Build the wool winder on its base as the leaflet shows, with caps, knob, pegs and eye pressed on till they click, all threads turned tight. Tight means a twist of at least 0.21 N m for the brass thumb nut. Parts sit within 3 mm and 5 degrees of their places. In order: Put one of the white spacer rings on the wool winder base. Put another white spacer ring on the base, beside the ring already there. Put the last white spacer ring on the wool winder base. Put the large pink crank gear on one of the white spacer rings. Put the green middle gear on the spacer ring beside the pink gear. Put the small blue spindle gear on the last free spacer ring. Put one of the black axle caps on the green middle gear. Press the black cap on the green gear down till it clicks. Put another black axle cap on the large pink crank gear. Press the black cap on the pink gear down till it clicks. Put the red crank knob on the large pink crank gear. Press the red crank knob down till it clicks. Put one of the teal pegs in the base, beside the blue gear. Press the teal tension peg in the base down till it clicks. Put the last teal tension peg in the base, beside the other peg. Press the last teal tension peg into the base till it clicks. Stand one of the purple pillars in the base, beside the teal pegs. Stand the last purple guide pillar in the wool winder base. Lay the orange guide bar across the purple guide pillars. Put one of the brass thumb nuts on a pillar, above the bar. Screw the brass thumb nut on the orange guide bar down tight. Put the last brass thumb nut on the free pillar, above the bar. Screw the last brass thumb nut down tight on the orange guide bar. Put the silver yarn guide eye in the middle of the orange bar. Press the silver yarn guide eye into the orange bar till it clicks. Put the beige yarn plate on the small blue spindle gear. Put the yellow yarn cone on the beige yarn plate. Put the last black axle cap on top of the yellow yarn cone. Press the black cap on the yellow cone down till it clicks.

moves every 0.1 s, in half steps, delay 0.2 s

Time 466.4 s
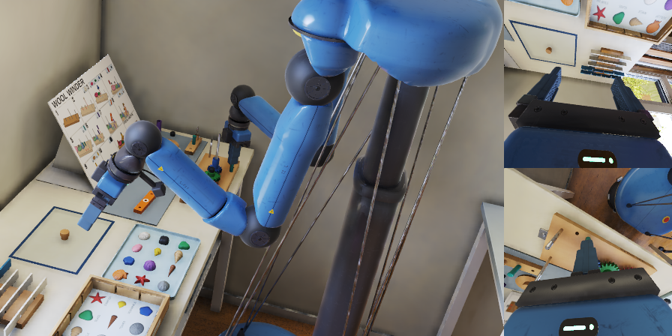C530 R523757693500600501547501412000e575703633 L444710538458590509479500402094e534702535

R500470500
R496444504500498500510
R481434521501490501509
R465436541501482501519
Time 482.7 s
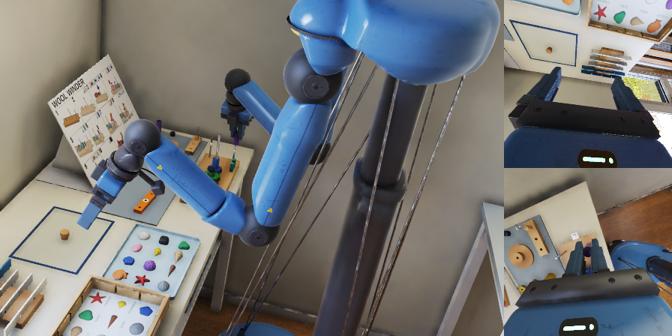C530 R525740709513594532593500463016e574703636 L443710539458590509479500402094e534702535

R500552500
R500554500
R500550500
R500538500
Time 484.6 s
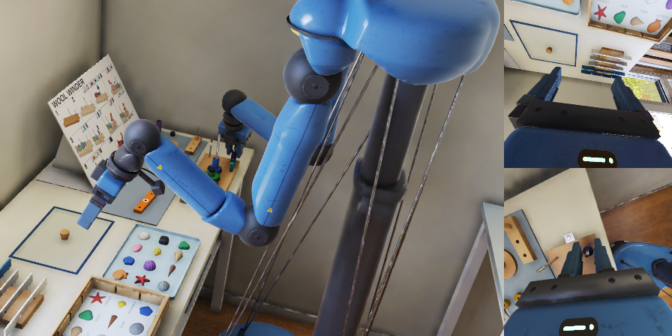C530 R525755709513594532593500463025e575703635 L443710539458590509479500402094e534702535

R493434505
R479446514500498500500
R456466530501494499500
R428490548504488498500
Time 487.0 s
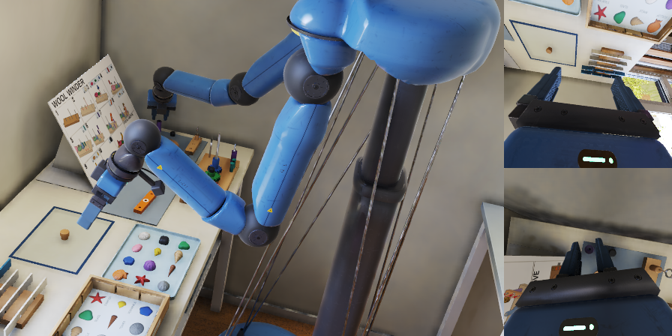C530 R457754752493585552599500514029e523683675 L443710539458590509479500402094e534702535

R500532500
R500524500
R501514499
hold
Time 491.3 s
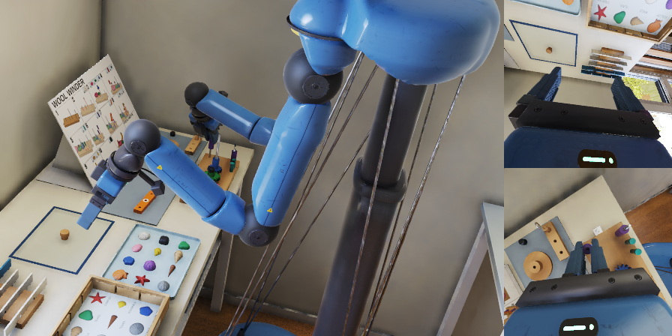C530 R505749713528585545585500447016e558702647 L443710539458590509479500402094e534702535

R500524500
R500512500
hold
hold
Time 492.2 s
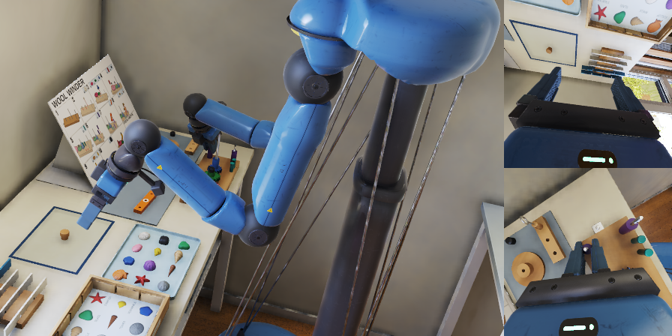C530 R505757713528585545585500447024e558702647 L443710539458590509479500402094e534702535

R500458500
R500438497
R498432496
R485444475496498502500
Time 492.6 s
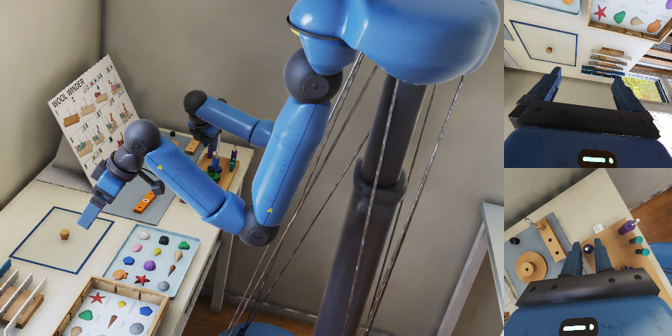C530 R505753713528585545585500447025e558703647 L443710539458590509479500402094e534702535

R465470440492496503500
R450492416489494506505
R446506409486492509500
R446514406482490511508
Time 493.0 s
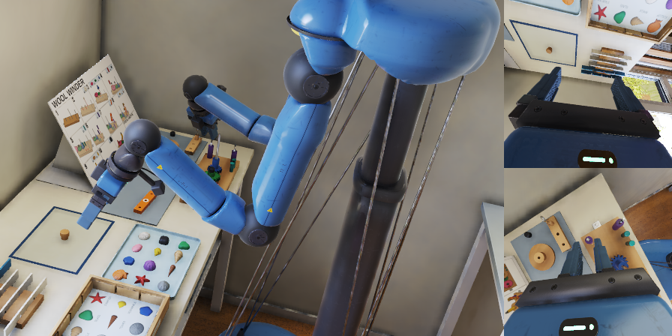C530 R501742706526587543586500448025e557702646 L443710539458590509479500402094e534702535

R444518404479490511500
R444520404476490511500
R444522404476490511500
R444524404476490511500
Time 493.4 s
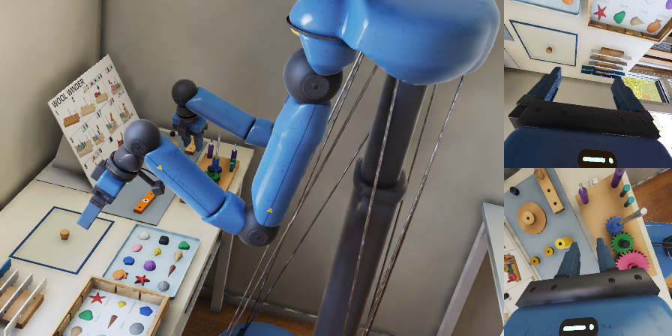C530 R489744685517593534589500454033e556702644 L443710539458590509479500402094e534702535

R444526404476488511500
R444528404476490511503
R445530406478490509500
R447534407479490508500
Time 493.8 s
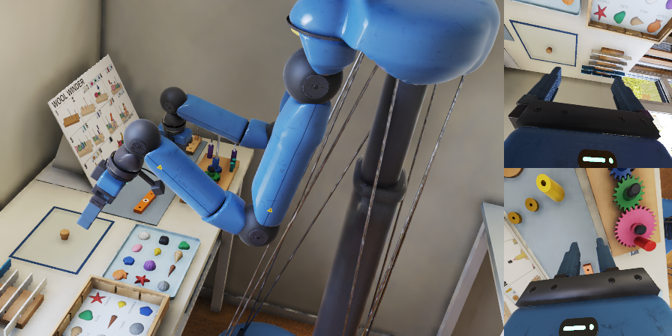C530 R477749665508598518592500462033e552702643 L443710539458590509479500402094e534702535

R449538411482492505500
R458542428487496505503
R474544454492498503500
R486536476494498503500
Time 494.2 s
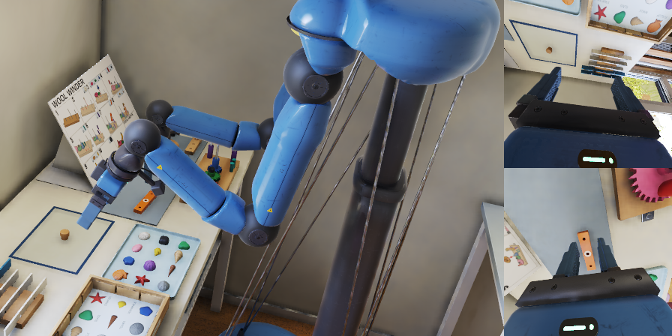C530 R466756645502600504595500469036e545700641 L443710539458590509479500402094e534702535

R495518493
hold
hold
hold
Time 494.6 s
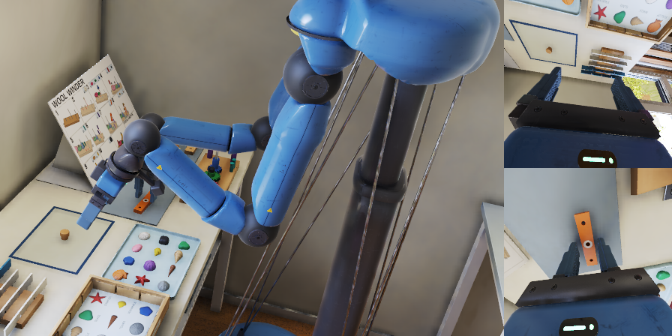C530 R462763638500600500595500470036e542699640 L443710539458590509479500402094e534702535

hold
hold
R500512500
R500522500
R500520500
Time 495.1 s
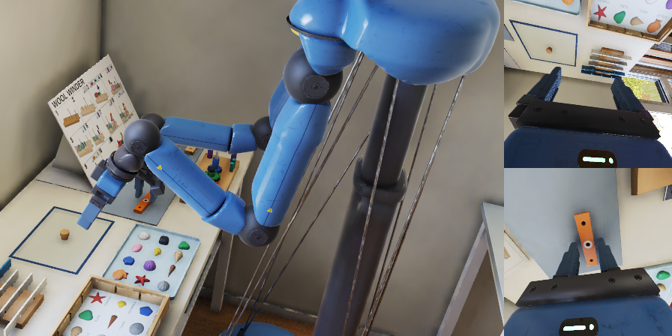C530 R462764638500600500595500470036e542699640 L443710539458590509479500402094e534702535

R500514500
hold
R500502500
R500500500500500500464
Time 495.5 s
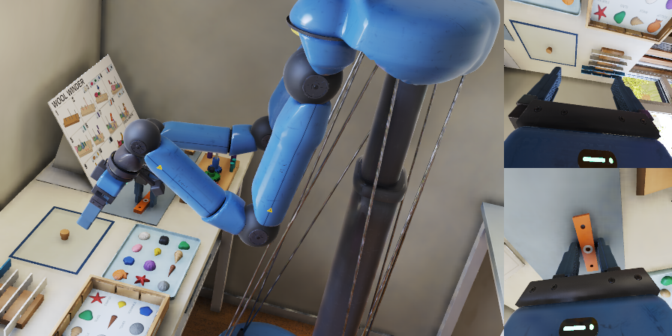C530 R462768638500600500595500470036e542699640 L443710539458590509479500402094e534702535

hold
hold
hold
hold
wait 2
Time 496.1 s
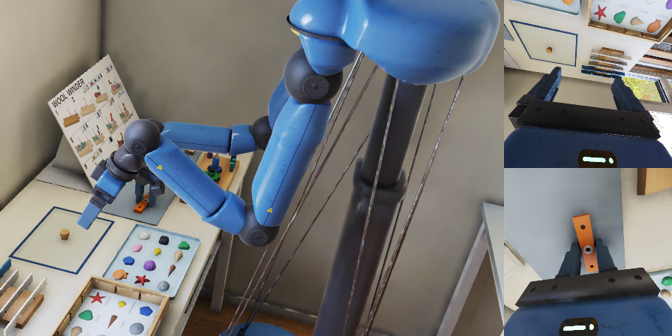C530 R462768638500600500595500470024e541699640 L443710539458590509479500402094e534702535

hold
R503478517500504500500
R509458538500510500500
R518456563500522500500
R529462587500534500500
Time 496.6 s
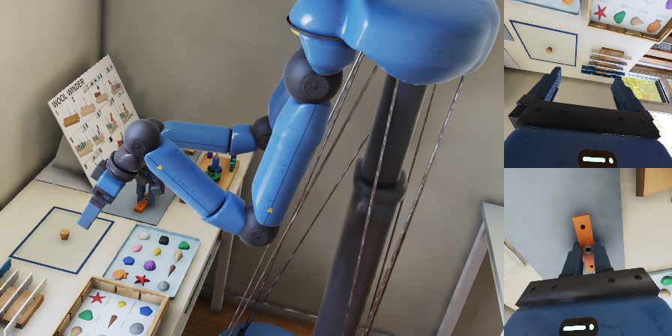C530 R462766640500600500595500469023e542699640 L443710539458590509479500402094e534702535

R536466596500542500500
R542470596501548499500
R547472593501554499500
R553472590500560500500
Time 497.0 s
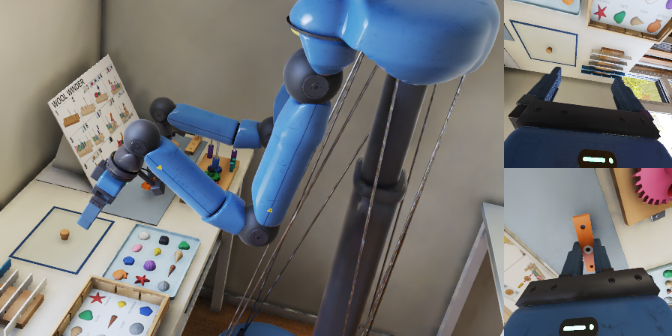C530 R468757657499600500585500447023e547701644 L443710539458590509479500402094e534702535

R557472588500562500500
R560472585501562499500
R565474582501562499500
R570474581501560499500
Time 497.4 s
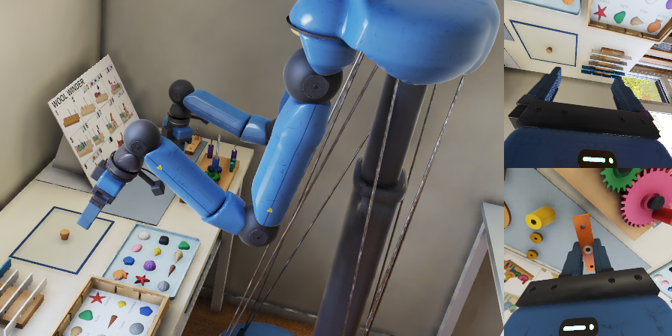C530 R479751677499600499554500416023e553702647 L443710539458590509479500402094e534702535

R574476576501556499500
R578478572501552499500
R582480568501546499500
R582484562500540500500
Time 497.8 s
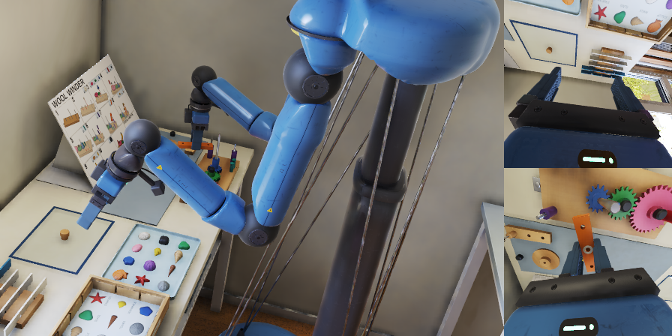C530 R494745694499600500512500401023e558702648 L443710539458590509479500402094e534702535

R568496547500528500500
R551508531501516499500
R528508517501508499500
hold
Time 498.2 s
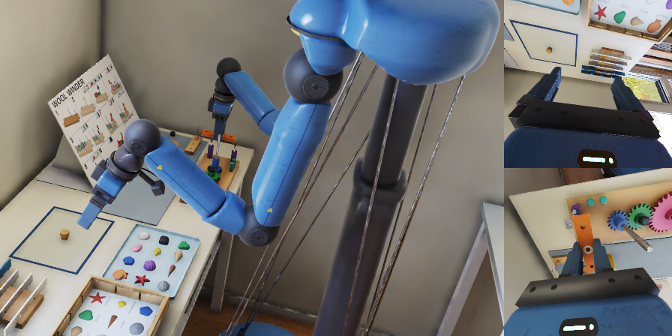C530 R511742707499600500483499402023e562703648 L443710539458590509479500402094e534702535

hold
hold
R501506499
R501512499
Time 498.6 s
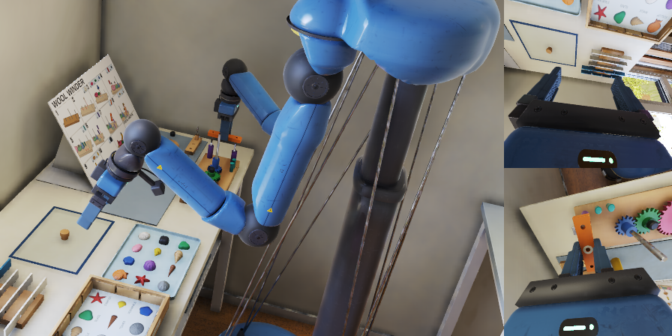C530 R515743710500600500479500402023e563703648 L443710539458590509479500402094e534702535

R500514500
R500516500
R500524500
R501530499
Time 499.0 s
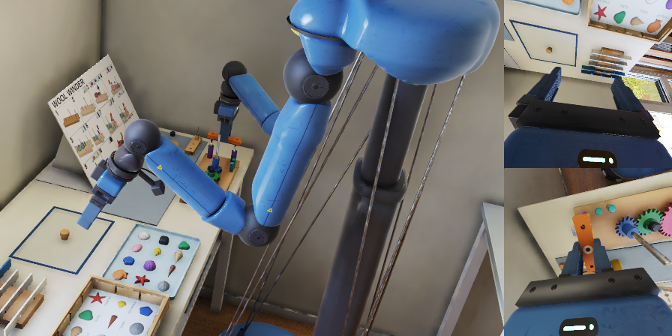C530 R515745709500600500479500402023e563703648 L443710539458590509479500402094e534702535

R500528500
R500522500
R500512500
hold
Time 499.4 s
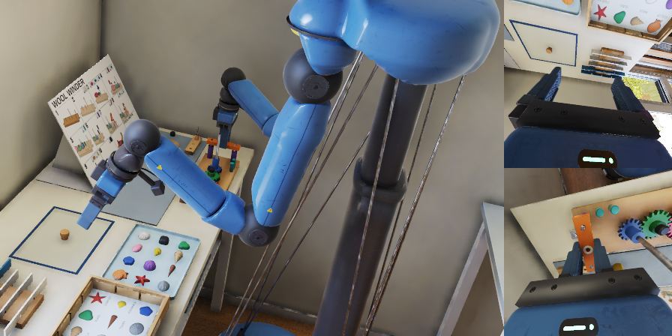C530 R515751709499600500479500402023e564703647 L443710539458590509479500402094e534702535

R500500500
hold
R501500499499500499510
R500500500499500499509
hold
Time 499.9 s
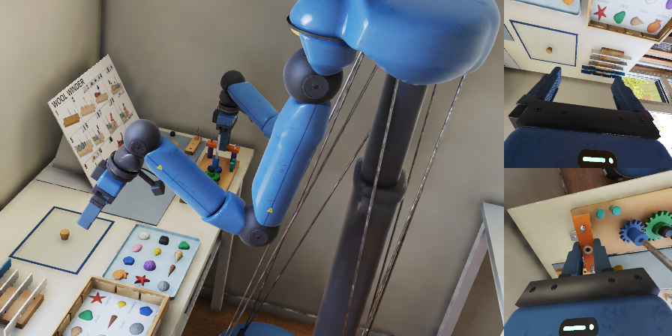C530 R515753709500600500479500402023e564703647 L443710539458590509479500402094e534702535

hold
R500496500
R500474500
R496452499500498500500
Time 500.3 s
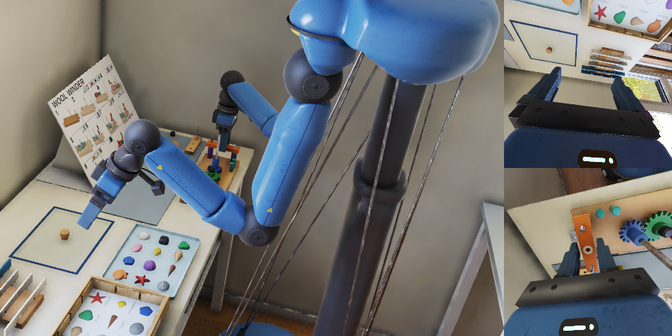C530 R515753709500600500479500402032e564703647 L443710539458590509479500402094e534702535

R472444495500490500500
R443448491500484500504
R420464489500478500500
R410482488500472500506
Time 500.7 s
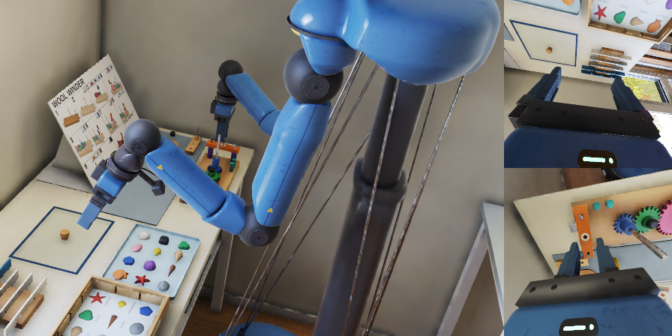C530 R510743709500600500484500401032e562703649 L443710539458590509479500402094e534702535

R406496487500468500500
R403504487500466500500
R406512487500464500500
R409520486499464501500
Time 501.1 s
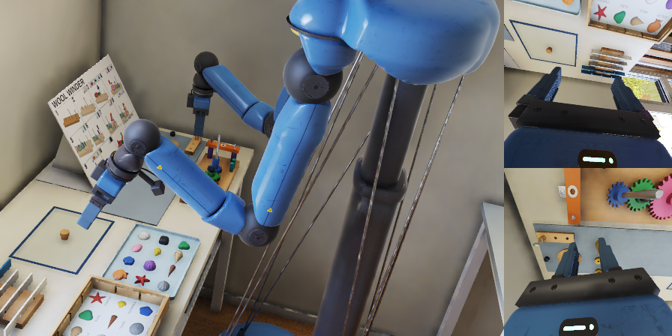C530 R488740706501600500509500400038e548700657 L443710539458590509479500402094e534702535

R413534488499466501500
R420548489500468503500
R436564490501470501500
R454574493501476501500
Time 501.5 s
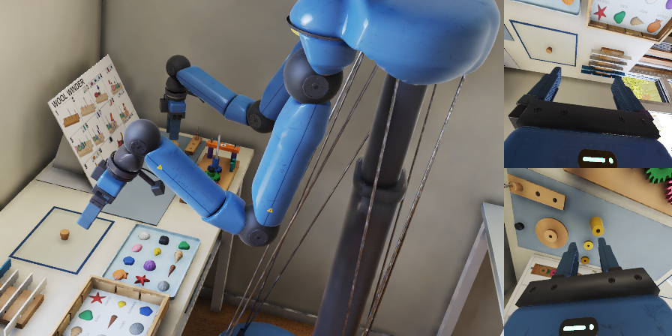C530 R470746703501600500532500405038e539696660 L443710539458590509479500402094e534702535

R476570497500486503500
R493556499499492501500
R500530500
R501510501
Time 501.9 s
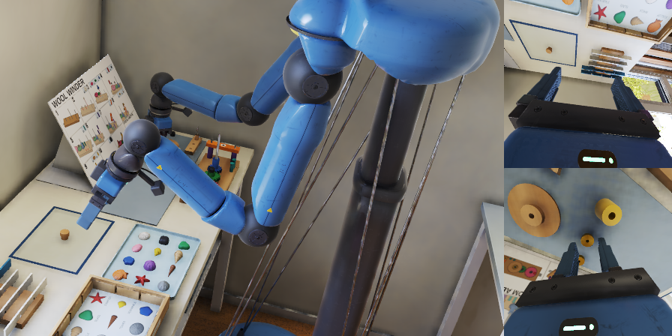C530 R462761701500600500546500411038e531692662 L443710539458590509479500402094e534702535

hold
hold
hold
hold
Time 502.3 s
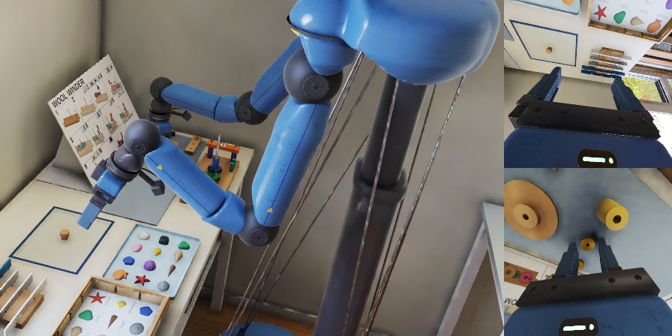C530 R462763702500600500547500412038e530692663 L443710539458590509479500402094e534702535

R500510500
R500520500
R500520500
R500514500
R499508501
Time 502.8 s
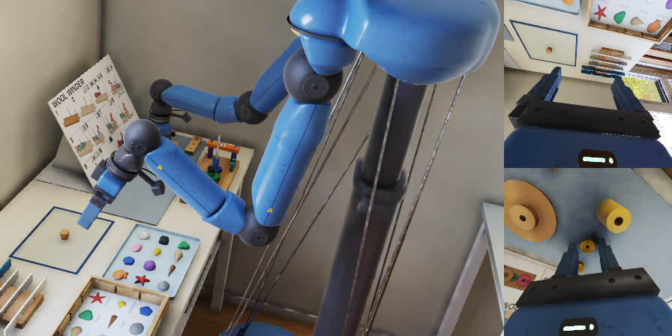C530 R462766702500600500547500412038e530692663 L443710539458590509479500402094e534702535

hold
hold
R500498500501500501462
hold
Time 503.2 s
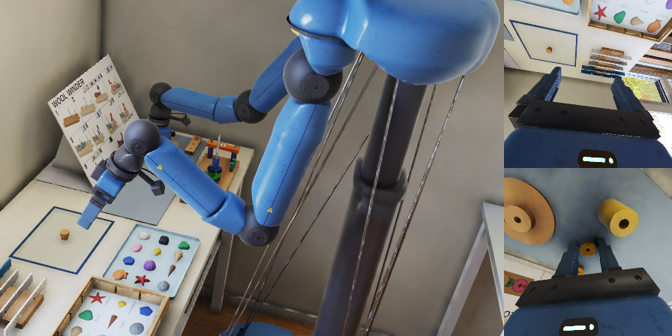C530 R462768702500600500547500412038e529691663 L443710539458590509479500402094e534702535

hold
hold
hold
hold
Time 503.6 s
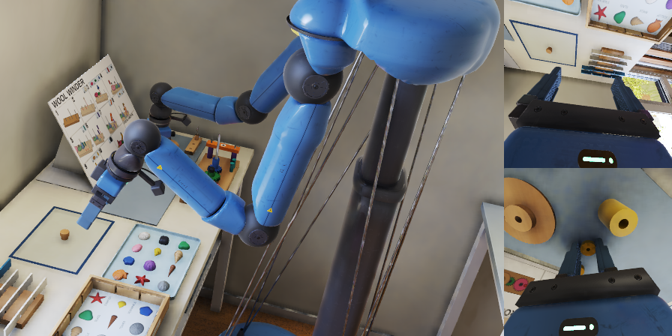C530 R462768702500600500547501412027e530691663 L443710539458590509479500402094e534702535

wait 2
R506474505500492500500
R515446516499482499500
R532438536500460500500
R549440551500438500500
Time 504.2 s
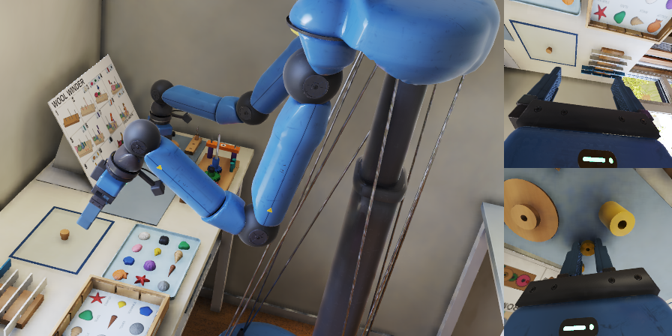C530 R462764703500600500551500414026e530692663 L443710539458591509479500402094e534702535

R557448547500428500500
R559454539501424499500
R561462529501424499500
R563464520501424499500
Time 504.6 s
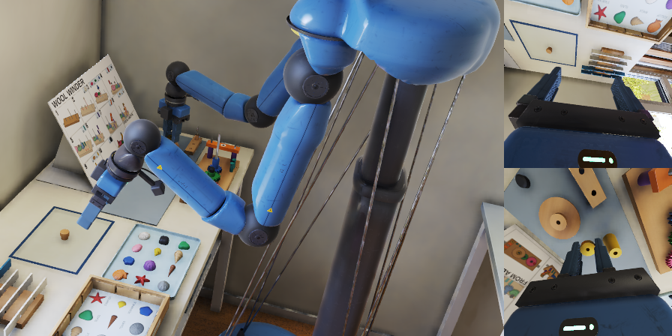C530 R473752712499600500584501446026e536694664 L443710539458590509479500402094e534702535

R568466512501424499500
R574468503499424499500
R580472490499424499500
R583478481501430499500
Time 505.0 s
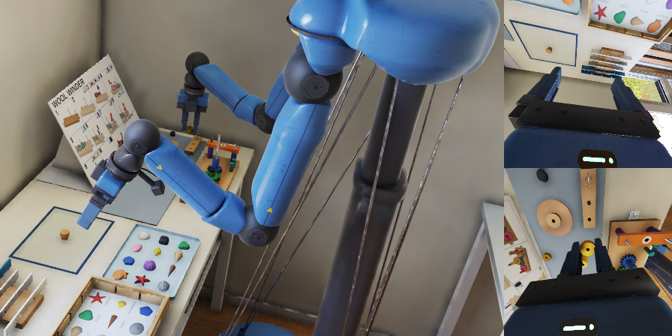C530 R488744716500600500600500501026e545697663 L443710539458590509479500402094e534702535

R567500478501450499500
R543518480499470499500
R518518489499486499500
R504508498
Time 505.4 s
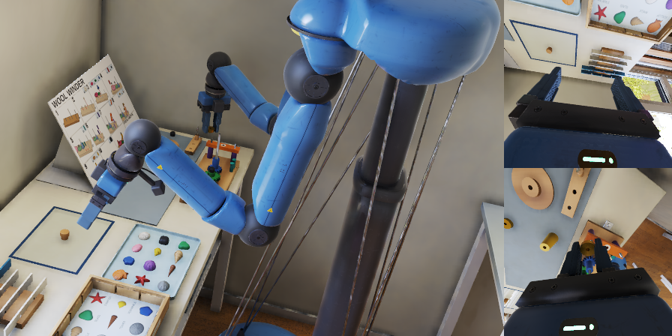C530 R503741712500600500590500544026e555701656 L443710539458590509479500402094e534702535

R500502500
hold
hold
R500504500
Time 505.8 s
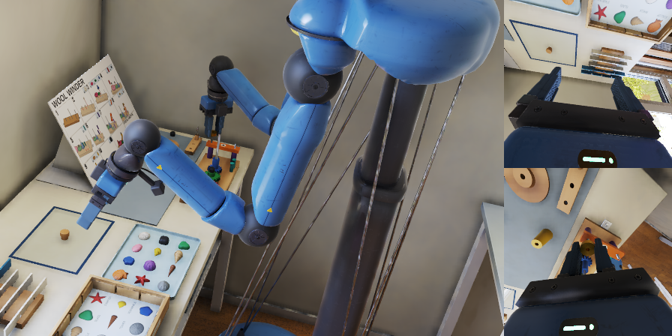C530 R505743712500600500588500547026e557702654 L443710539458591509479500402094e534702535

R500508500
R500510500
R500512500
R500514500501500501500
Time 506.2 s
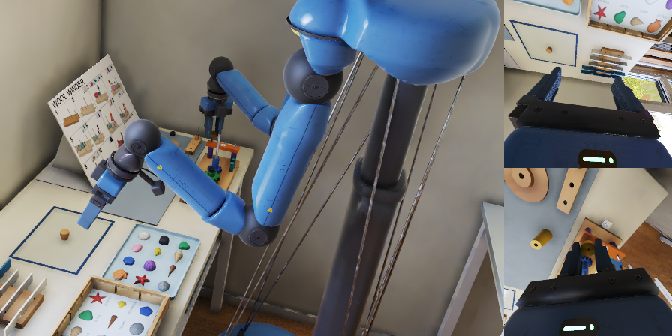C530 R505744711500600500588500547026e557702654 L443710539458590509479500402094e534702535

R500514500
R500514500
R500514500
hold
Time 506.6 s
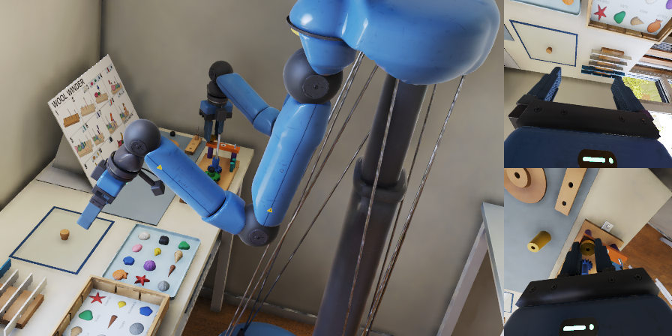C530 R505748712500600500588500547026e558702653 L443710539458590509479500402094e534702535

hold
R500504500500550500500
R500506500500600500500
R500506500500616500500
